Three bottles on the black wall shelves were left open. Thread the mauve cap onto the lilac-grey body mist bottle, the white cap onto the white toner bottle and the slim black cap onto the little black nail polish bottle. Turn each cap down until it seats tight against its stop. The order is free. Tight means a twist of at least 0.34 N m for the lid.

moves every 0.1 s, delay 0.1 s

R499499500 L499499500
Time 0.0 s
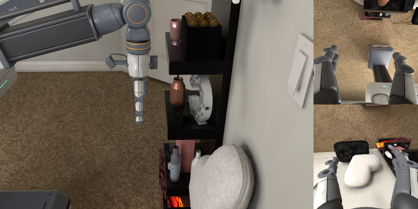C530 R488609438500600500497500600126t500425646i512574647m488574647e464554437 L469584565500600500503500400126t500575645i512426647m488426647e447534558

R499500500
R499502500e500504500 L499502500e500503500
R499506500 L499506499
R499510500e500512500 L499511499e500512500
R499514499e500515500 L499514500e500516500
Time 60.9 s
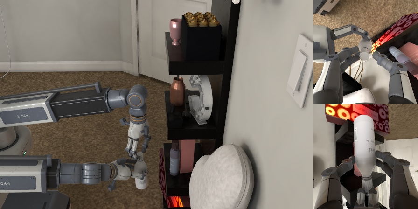C530 R482714492561547564428500569040t500470645i512527646m488528646e420681449 L484694494501600499558501581032t500525645i512476647m488476646e459639499

L499481507500470500500t500501500i500499500m500499500
L499488511500455500500
L498493513500448500500
R507499498 L498496514500444501500
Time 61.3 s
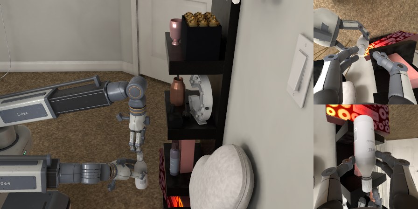C530 R482714492561548563428500570040t500470645i512527646m488528646e420681449 L483688498502600499509501600033t500526645i512476647m488475646e458634502

R517499496500501500500 L498497514500443501500
R530499494500503501500 L499497514500442501500
R539498492500504501500 L499496514500443500500
R546499491500504501500 L499496513500443500500
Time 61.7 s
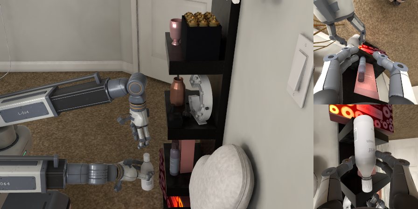C530 R495714490563548561431499572040t500470645i512527646m488528646e430681449 L483687504501600500429501570033t500526645i512475647m488475646e458634506

R549499491499504501500 L498495513500443500500
R549498495499505501500 L499493513499442500500
R547498499500504501500 L500490513498442499500
R545499507500503501500 L501486511496443497500
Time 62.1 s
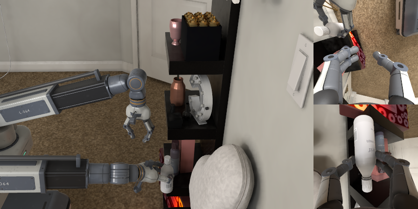C530 R512714488565550558434498575040t500470645i512527646m488528646e448681450 L483685509501600499400501508033t500526645i512475647m488475646e458632511

R543499513500502501500 L501482510495444495500
R539499520 L502480510494443493500
R535499524500501500500 L502478509493443493500
R533499527 L503477509493443492500
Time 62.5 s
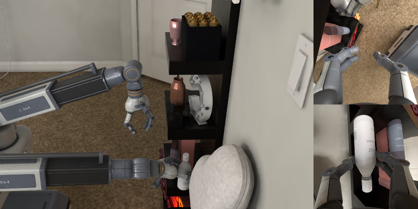C530 R529715495565551556436497577040t500470645i512527646m488528646e464681456 L484678512512599495424506435033t500526645i512475647m488475646e453626516

R532499527 L503477509493444492500
R525502521 L506475508494444491500
R515507513 L510471507494444489500
R505508505 L519463504497448485500
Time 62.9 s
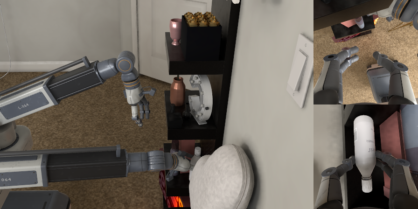C530 R539717504565551556436497577040t500470645i512527646m488528646e475683464 L487668516526597501492504400033t500526645i512475647m488475646e448620516

R501506502 L529456502501454481500
L537458502504463480500
L541467506505472481500
L537482509504483486500
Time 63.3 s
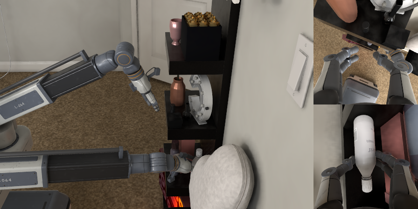C530 R539719505565551556436497577040t500470645i512527646m488528646e475685465 L501653518544587523545501411033t500526645i512475647m488475646e452611507

L528494510503492492500
L515501508
L505501504501500498500
hold
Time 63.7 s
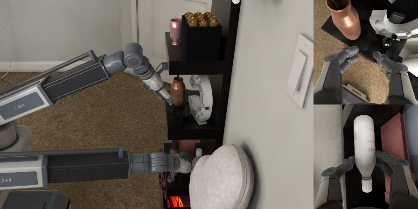C530 R539719505565551556436497577040t500470645i512527646m488528646e475685465 L509652522548583529551500414033t500526645i512475647m488475646e457612506

L499499500500500500500
hold
R499499500t500523493i500483495m500482495 L500501501500502500500
Rt500519495i500486496m500485496 L502508504500507500500
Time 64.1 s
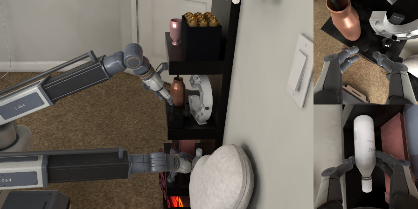C530 R539719505565551556436497577040t500470645i512527646m488528646e475685465 L510652522549583528550500414033t500526645i512475647m488475646e457613507

R499499500t500516496i500489497m500487497 L505515507499511501500
R500499500t500514497i500490498m500489498 L509519509499509501500
Rt500513497i500492498m500490498 L510518507500505500500
R499499500t500512497m500491497 L508514504500502500500
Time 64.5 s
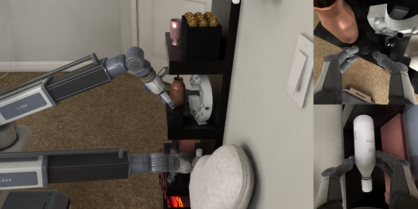C530 R539719505565551556436497577042t500469646i512528646m488528647e475685465 L513659524551583522540500409033t500526645i512475647m488475646e458618512

Ri500492498 L505508503
Rt500511498m500491498 L502503501
Ri500493498m500492498 L500500500
Rt500510498
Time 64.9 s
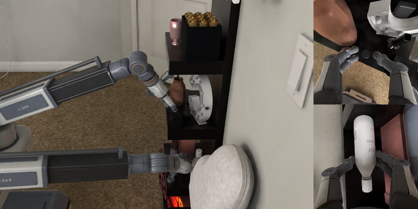C530 R539719505565551556436497577042t500469646i512528646m488528646e475685465 L514662525551583522540500408033t500526645i512475647m488475646e460621513

Lt500495500i500505500m500505500
Ri500493499
Li500505500
Lt500495500i500505500m500505500
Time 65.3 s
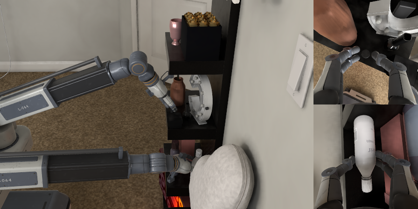C530 R539719505565551556436497577042t500469646i512528646m488528646e475685465 L514662525551583522540500408025t500521645i512480647m488479646e460620513

Lt500496500i500505500m500504500
Lt500496500i500505500m500505500
Lt500495500i500505500m500505500
Li500505500m500505500
